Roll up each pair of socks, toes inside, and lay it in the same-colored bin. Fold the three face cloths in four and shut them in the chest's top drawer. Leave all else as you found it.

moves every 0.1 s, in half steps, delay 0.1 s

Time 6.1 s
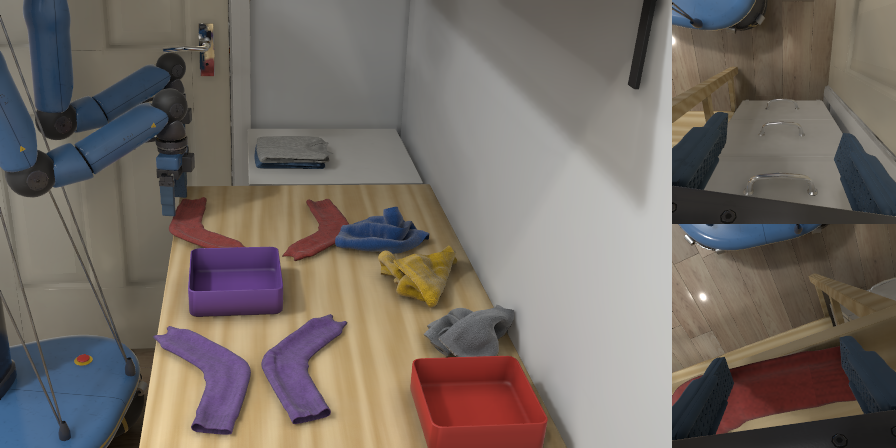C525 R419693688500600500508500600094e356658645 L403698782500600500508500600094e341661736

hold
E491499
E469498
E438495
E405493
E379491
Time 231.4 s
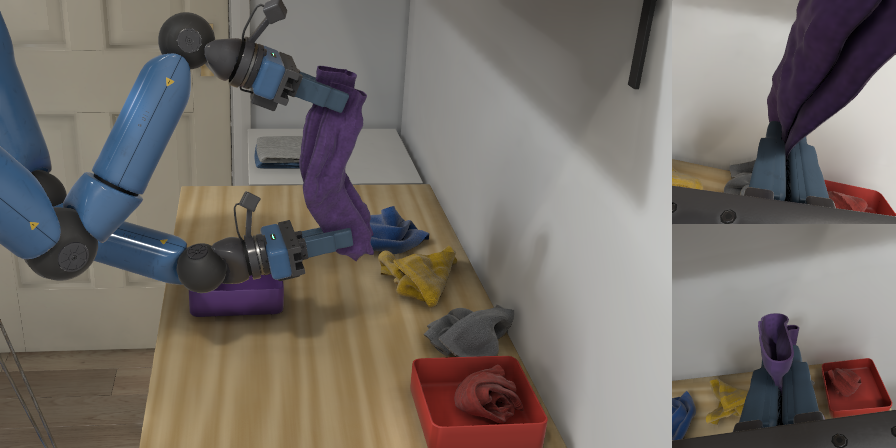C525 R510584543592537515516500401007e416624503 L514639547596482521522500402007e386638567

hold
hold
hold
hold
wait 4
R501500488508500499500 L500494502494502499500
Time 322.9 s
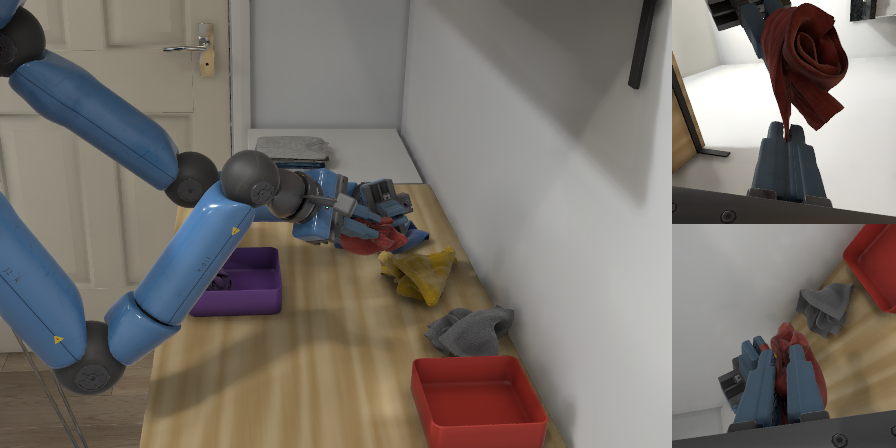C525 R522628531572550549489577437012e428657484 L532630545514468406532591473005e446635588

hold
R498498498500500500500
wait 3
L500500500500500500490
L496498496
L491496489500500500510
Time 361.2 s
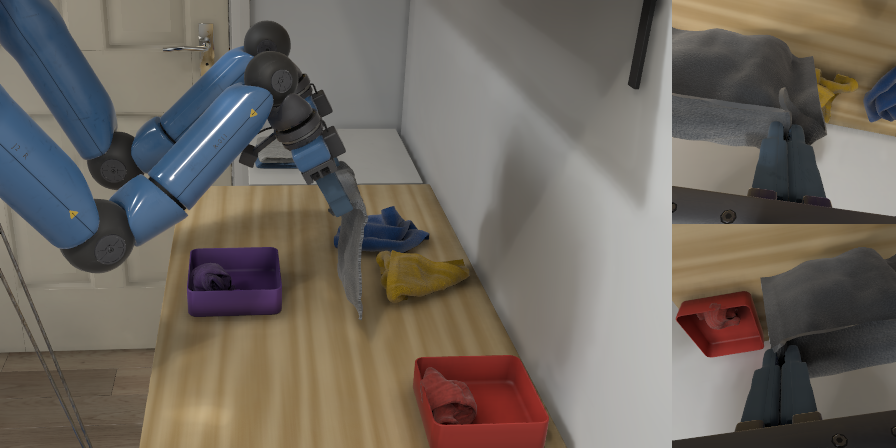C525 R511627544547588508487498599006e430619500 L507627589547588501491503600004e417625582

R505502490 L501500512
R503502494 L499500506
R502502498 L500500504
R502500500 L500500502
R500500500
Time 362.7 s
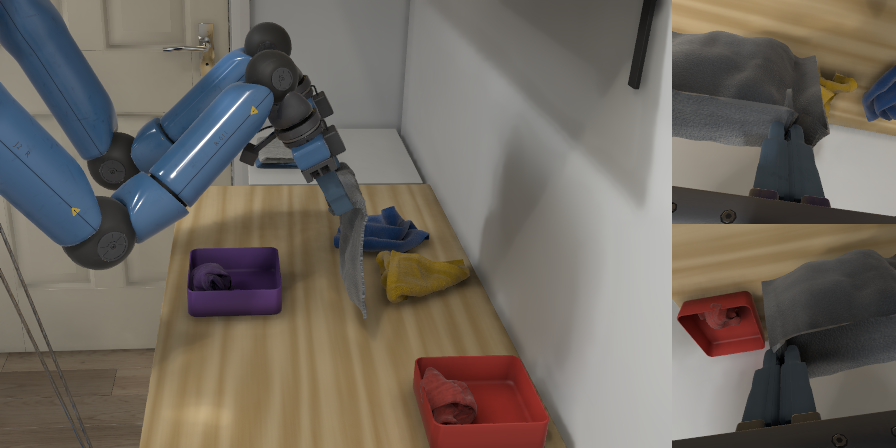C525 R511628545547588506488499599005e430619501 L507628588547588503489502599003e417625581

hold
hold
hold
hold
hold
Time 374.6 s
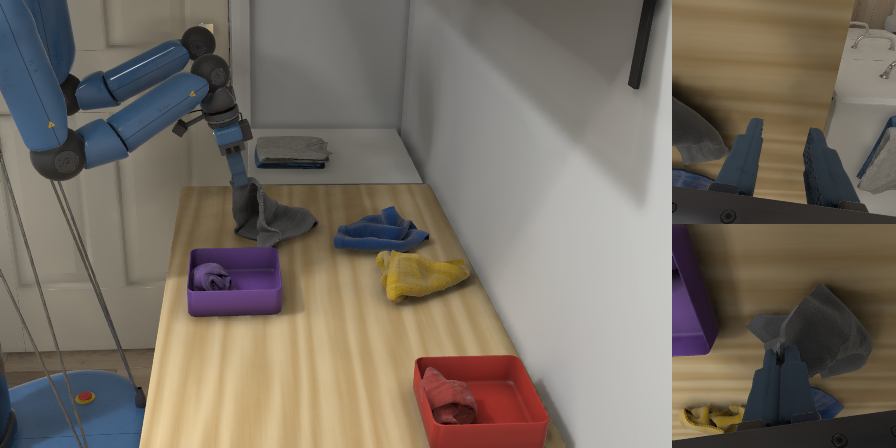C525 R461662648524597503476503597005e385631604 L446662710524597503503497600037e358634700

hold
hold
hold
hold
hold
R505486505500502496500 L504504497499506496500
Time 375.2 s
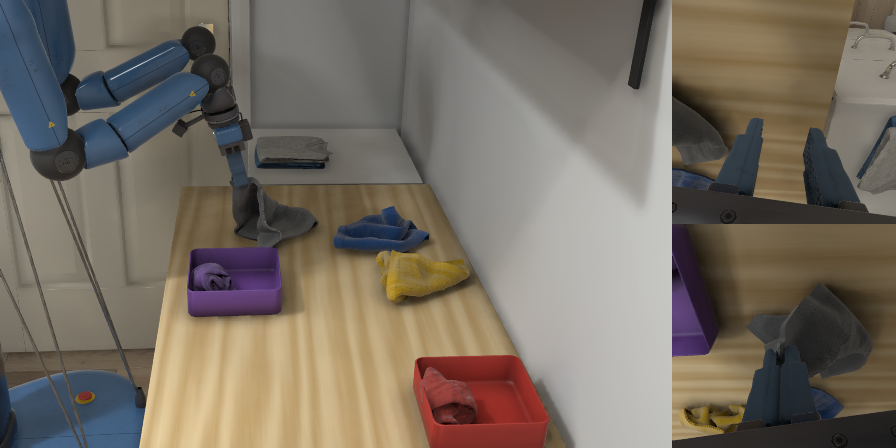C525 R461662648524597503476503597005e385631604 L446662710524597503503497600037e358634700

R515472508501502492500 L509510491497514494500
R523458513501502488500 L514516486497522492500
R530446516504504484500 L517520480496528487500
R532442516504506484500 L517522478494530485500
R532440516504506484500 L517522478494530487500
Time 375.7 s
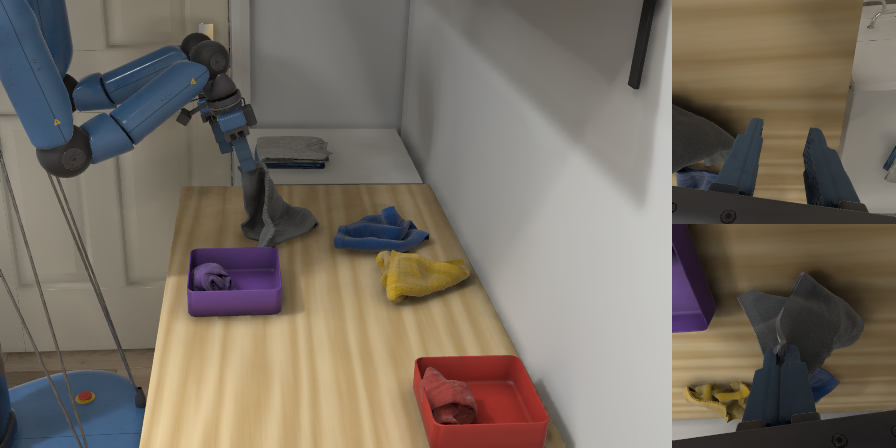C525 R466653650532595504478504598005e388630606 L449666707530595496518499598037e356634699

R532440516504506482500 L517522478496530487500
R532442516504504484500 L519520478494530485500
R533442514504504484500 L517520476492530487500
R533442514504504484500 L515520474491530489500
R533444514504504484500 L515518474492530487500
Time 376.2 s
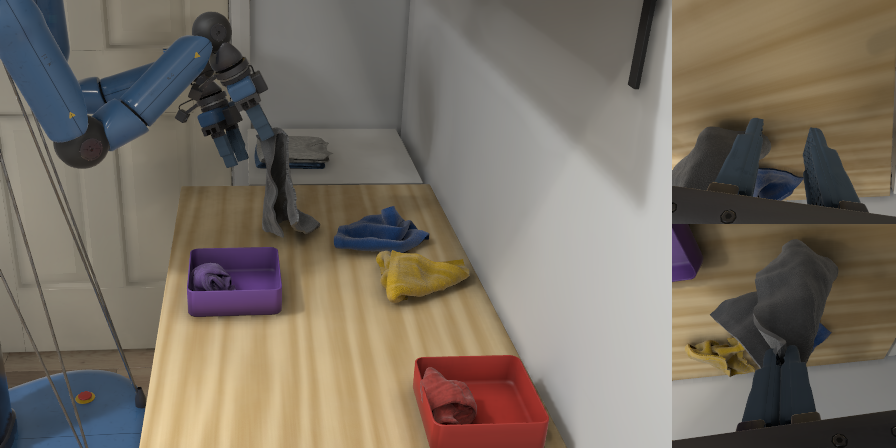C525 R476635655548588505484502599005e395627613 L455673700539589478549501587037e354634699

R533442514504504486500 L515518474492530487500
R531442514504504486500 L514518471491530489500
R529444514504504486500 L514516471491528489500
R525454511503504488500 L511512477493522491500
R517468508503502490500 L508508485495516493500
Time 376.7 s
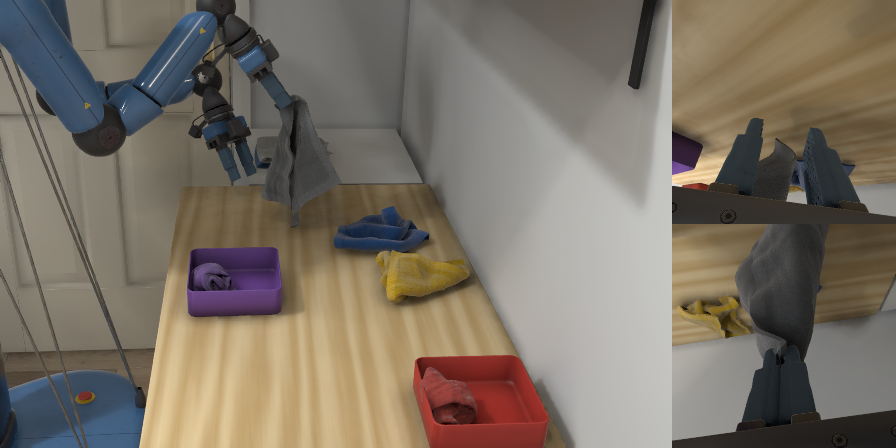C525 R485619659559581506488501599005e402623618 L459678692540582460571500570037e358634700

R508484503 L503504492499510496500
hold
R500498500 L498500498
hold
hold
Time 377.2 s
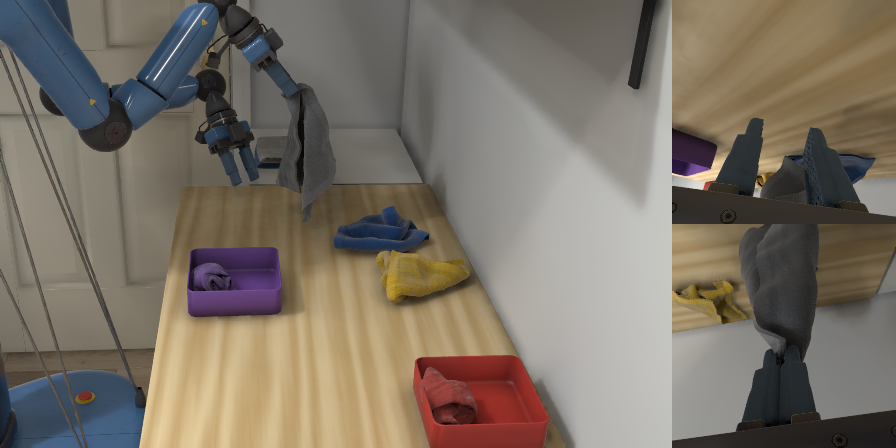C525 R486616659561579507489500599005e402623619 L459679691539581456575499566037e358634700

hold
hold
L498500502
hold
hold
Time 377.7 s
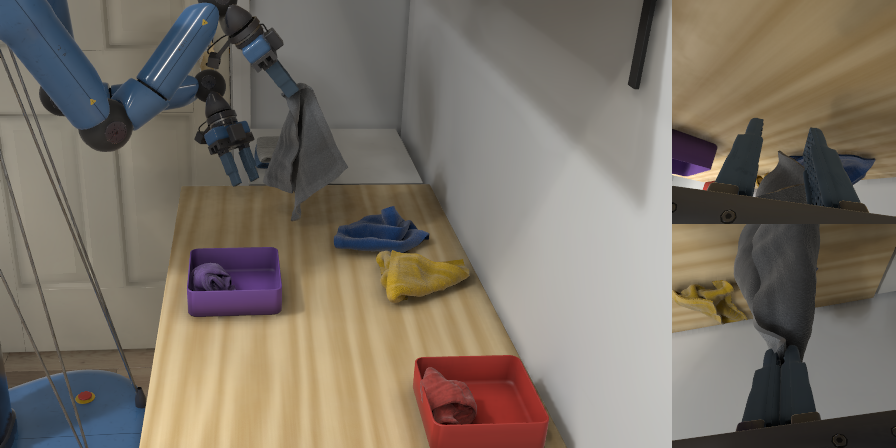C525 R486616660561579507489500599005e403623619 L459679691539581456575499566037e358634700

hold
hold
hold
hold
hold
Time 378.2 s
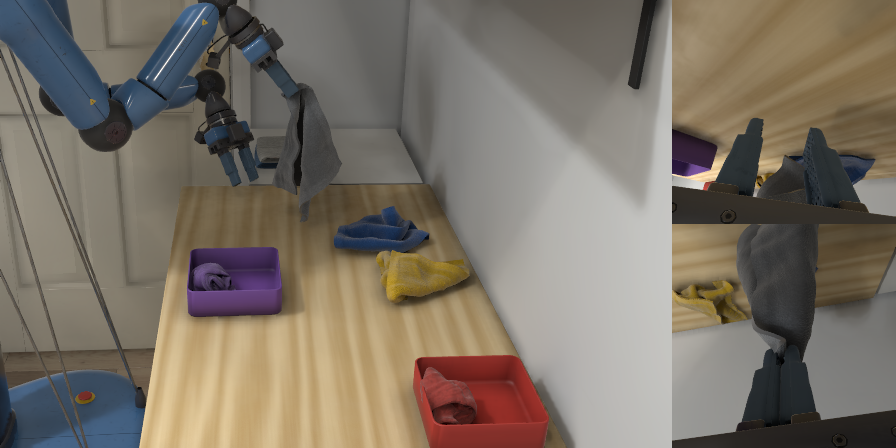C525 R486616660561579507489500599005e403623619 L459679691539581456575499566037e358634700

hold
R500500500506498501500 L496486501498498500500
R500500502512494503500 L491472505
R500500502518488504500 L487456508498498498500
R500500504522486505500 L485444508498496498500
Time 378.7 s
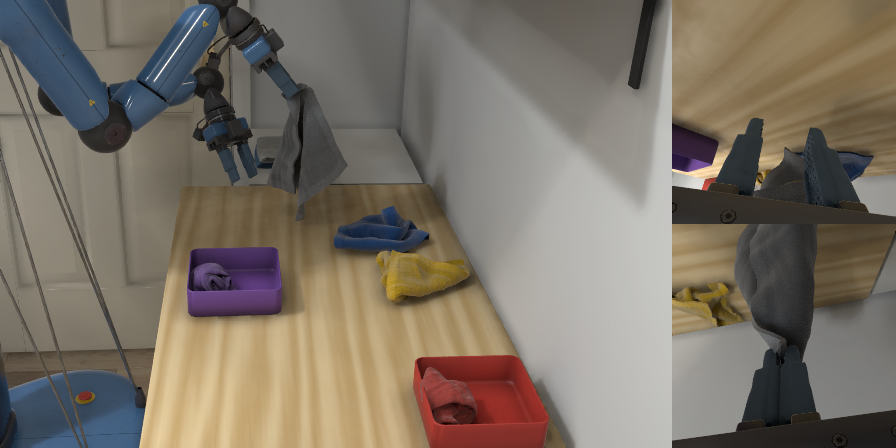C525 R487617660560579514485494599005e403623616 L458675692540580456574500567037e356634700

R500502504523484507500 L485440510498496498500
R500500504525484507500 L483440510
R500500504526484505500 L483440510496498500500
R500500504526484505500 L485440510496496500500
R500500504524484505500 L484440512498496498500
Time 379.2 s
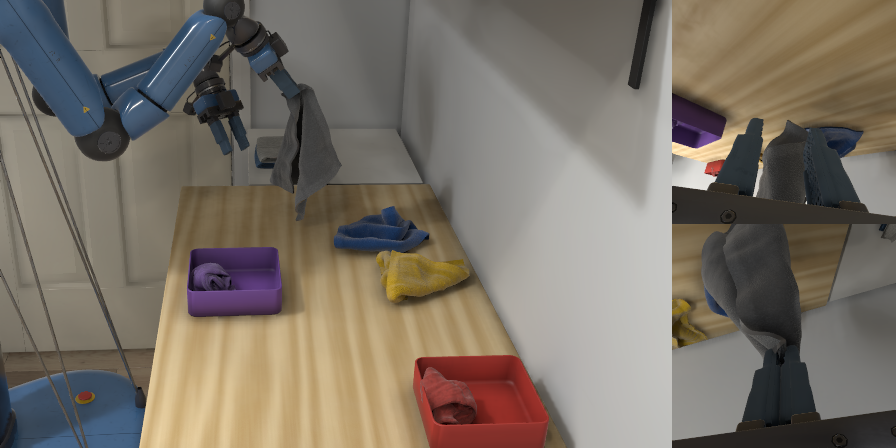C525 R487617661551576540472471592005e403625610 L453658695543579455572500569037e354634699

R498498502524484505500 L483440510498496498500
R498498502525484507500 L483440510496496498500
R500498502523484507500 L485442510
R500498502520488504500 L487454508498498500500
R500498502514492502505 L491468505498498500500
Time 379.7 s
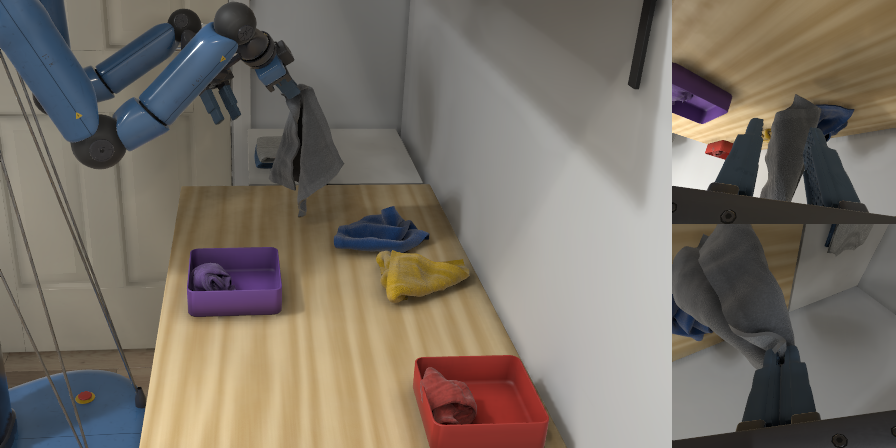C525 R486617662540568561463452579004e403626605 L449643697546577455570500572037e355634699

R498498502508496501500 L496482501
L498494502
hold
R500500500
hold
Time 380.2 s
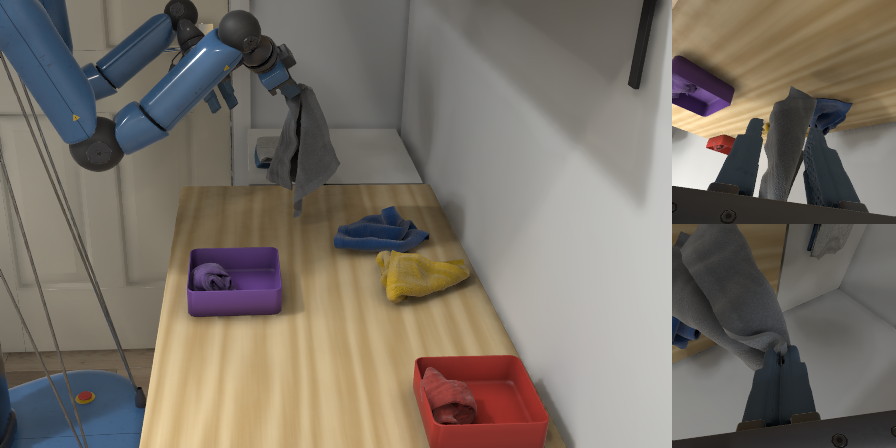C525 R486616662537564567460446574004e403626603 L448638698546577455569501572037e356634700

hold
hold
hold
hold
hold
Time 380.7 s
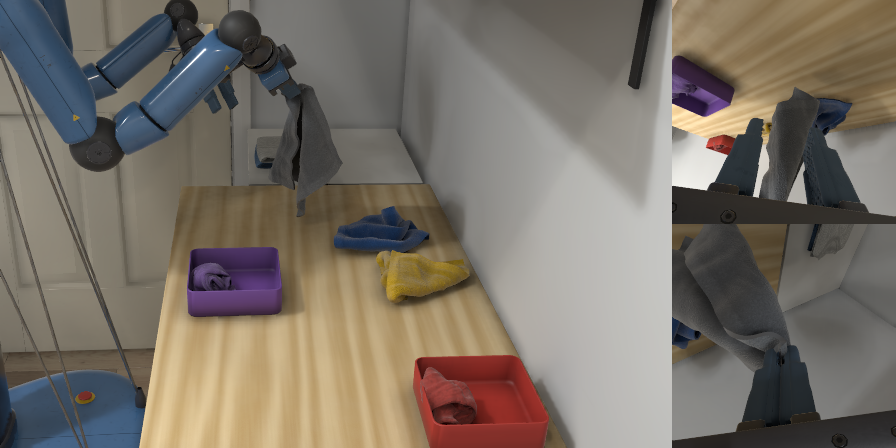C525 R486617662538564567460446574004e403626603 L448638698546577455569501572037e356634700

hold
hold
hold
hold
hold
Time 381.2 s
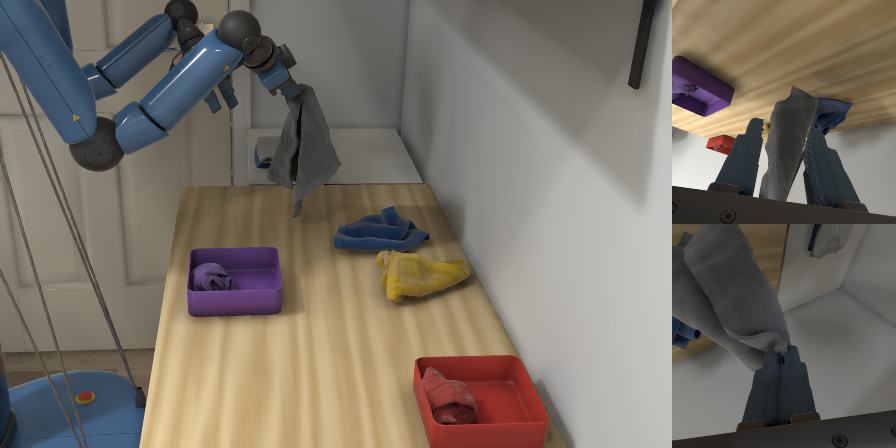C525 R486617662538564567460446574004e403626603 L448639698546577455569501572037e356634700

hold
hold
hold
hold
hold
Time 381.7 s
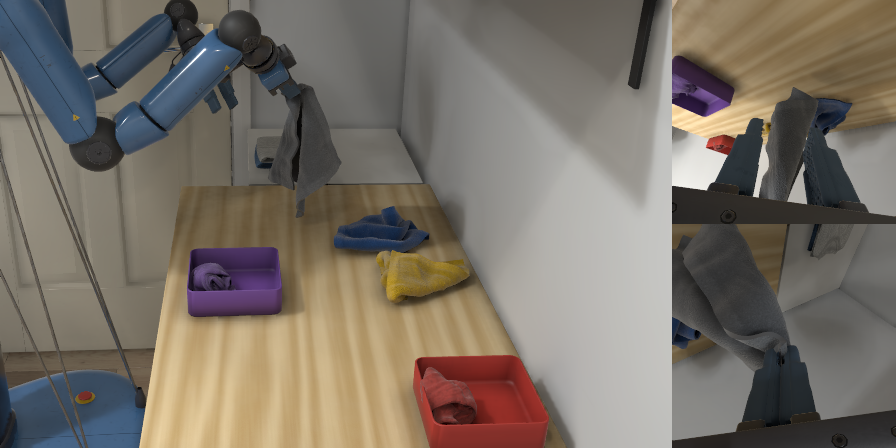C525 R486617662538564567460446574004e403626603 L448639698546577455569501572037e356634700

hold
hold
hold
hold
hold
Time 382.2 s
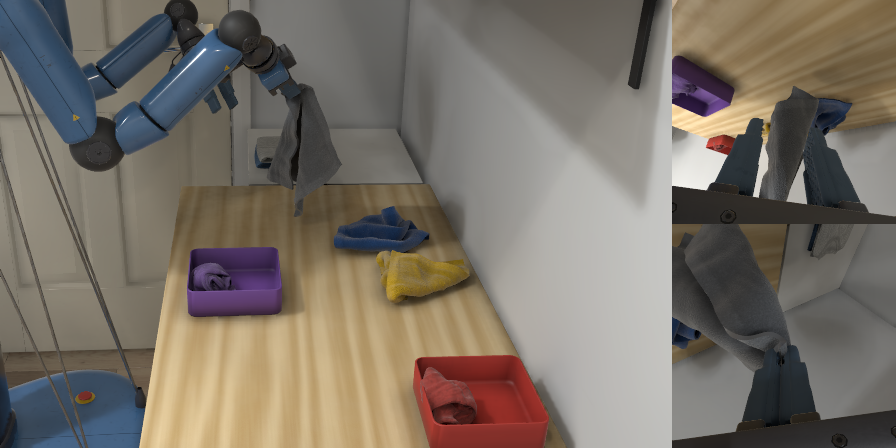C525 R486617662538564567460446574004e403626603 L448639698546577455569501572037e356634700

hold
hold
hold
hold
hold
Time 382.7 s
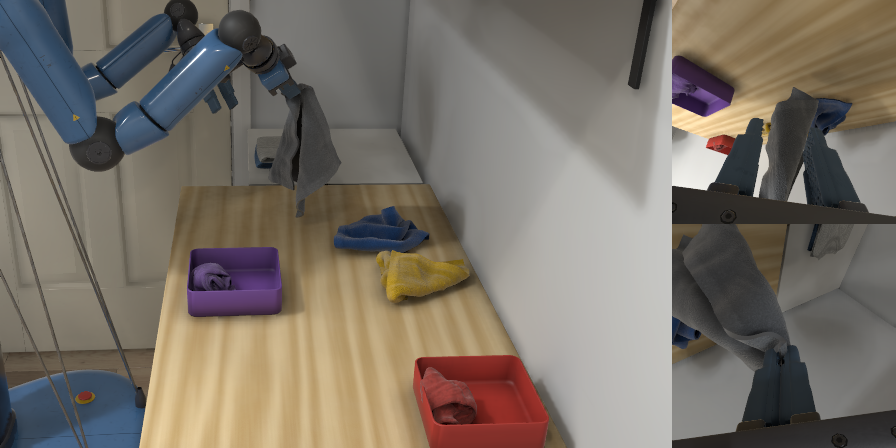C525 R486617662538564567460446574004e403626603 L448639698546577455569501572037e356634700

hold
hold
hold
hold
hold
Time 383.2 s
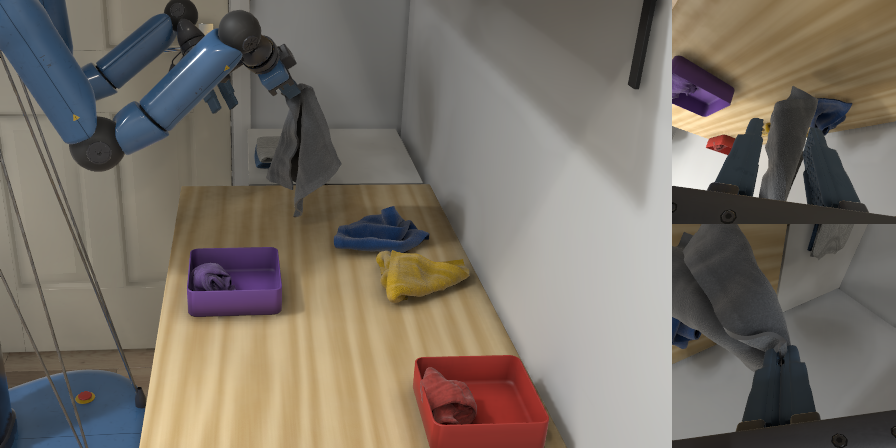C525 R486617662538564567460446574004e403626603 L448639698546577455569501572037e356634700

hold
hold
hold
hold
hold
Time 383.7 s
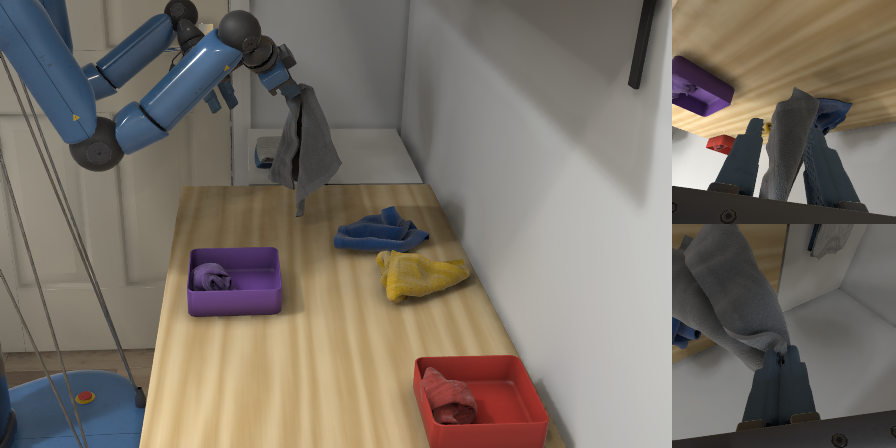C525 R486617662538564567460446574004e403626603 L448639698546577455569501572037e356634700

hold
hold
hold
hold
hold
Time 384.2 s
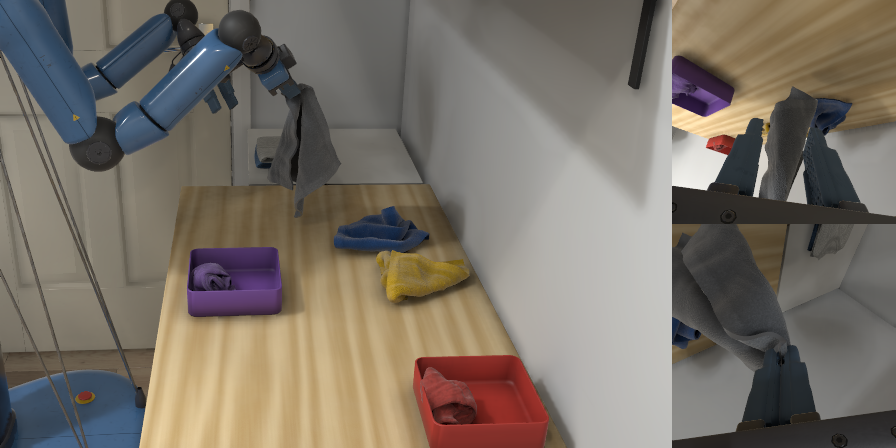C525 R486617662538564567460446574004e403626603 L448639698546577455569501572037e356634700

hold
R496500516494502499500 L490504515502494502500
R492504535486506496500 L480510534503488504500
R485508553478512495500 L472516551505482507500
R480514562475514493500 L464520562507478509500
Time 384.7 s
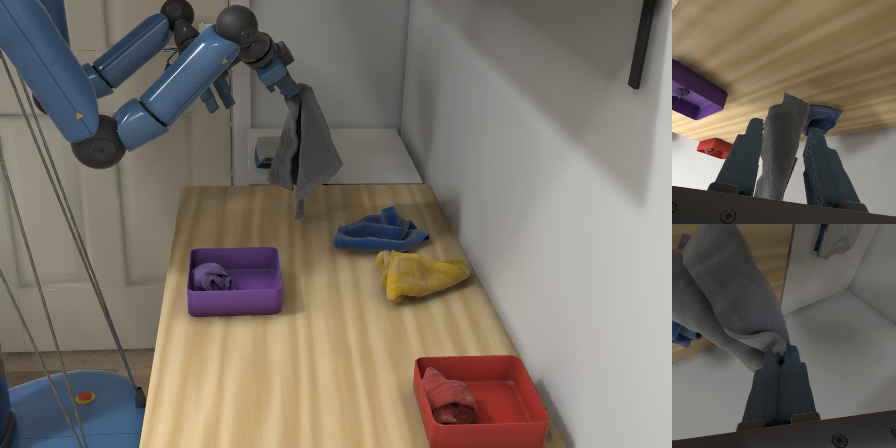C525 R485618669542570558463454581004e402625608 L444641705547579461563501578037e353634699

R477518560471514492500 L462520564507474511500
R472522551471516492500 L464520560507474511500
R471526539471516492500 L469520555509476511500
R469530526472514495500 L470520549509476511500
R461538519476510501500 L472518545507476509500
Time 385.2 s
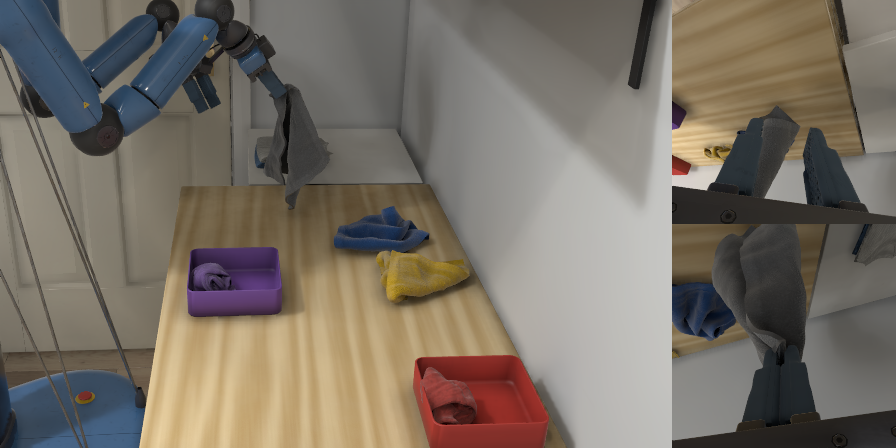C525 R477625682553579531474481595004e397624619 L435646721546586478542501591037e348633695

R452546514481506510500 L475518541505476509500
R444558509484502516500 L475518539503476508500
R439568505484502518500 L477516536503476508500
R437570500484502518500 L482514528503478510500
R440568497486500516500 L488514519503478508500
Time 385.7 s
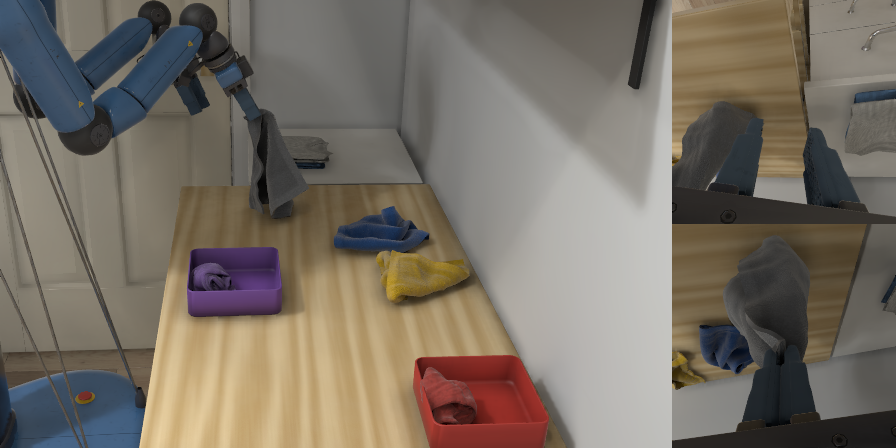C525 R462641684543589515479494597004e391626621 L428651731542590491521500598037e346633693

R447566489488496517500 L495512509501484506500
R452564484490490517500 L498508504501490504500
R455562476492486515500 L500506500501492504500
R457560471492486515500 L498506498500494504500
R464554465490486515500 L498506500500494502500
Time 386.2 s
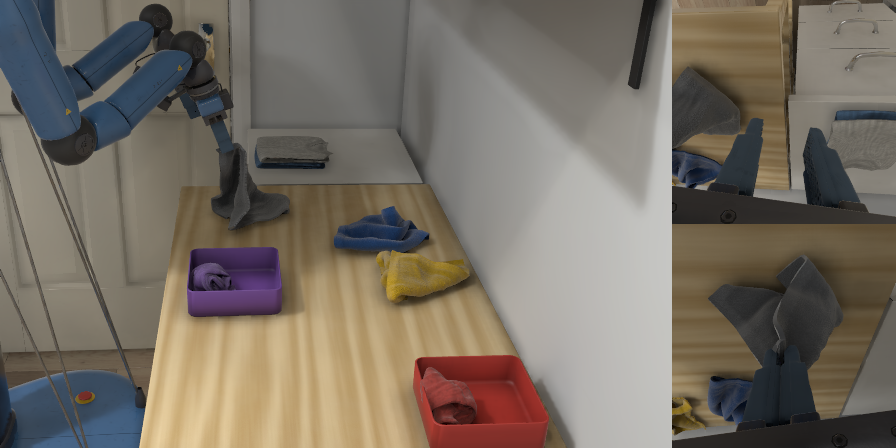C525 R449658680530595510471499596004e386629616 L427654733539592496511500599037e345633693

R474548463490486515500 L500506502502492502500
R493542463493486511500 L500508498500492504500
R511534463495486505500 L501508492500494504500
R525530459496484500500 L504508486501494504500
R538528452496484498500 L505508478501494504500
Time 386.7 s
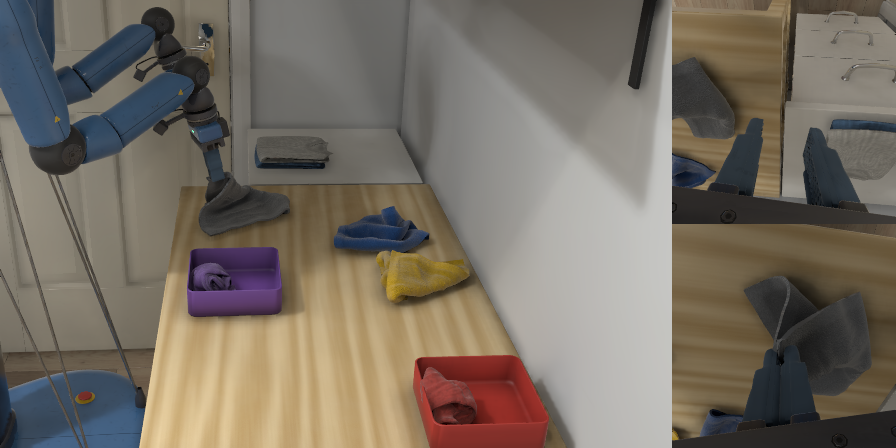C525 R447670670519598506458502591004e383631609 L427656732536593498504500600037e345633693

R544522451496484498500 L505508472499494506500
R549518450496484500500 L506510468499494506500
R550512452496484500500 L506510468500494504500
R550508454496486498500 L506510470500494504500
R548504456499488496500 L506512470499496506500
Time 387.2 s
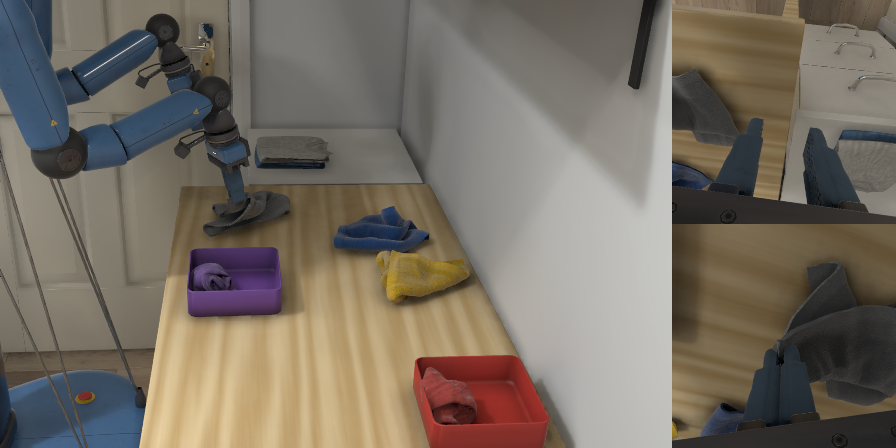C525 R460675656519598506445506583004e385631605 L429658724532595501498500600037e343633694

R546502455500490496500 L506512468499496506500
R548500458500492498500 L508510467500496504500
R550500458498492498500 L508510465500496504500
R550500458498492498500 L509512463500498504500
R549498462500492496500 L508512465500498504500
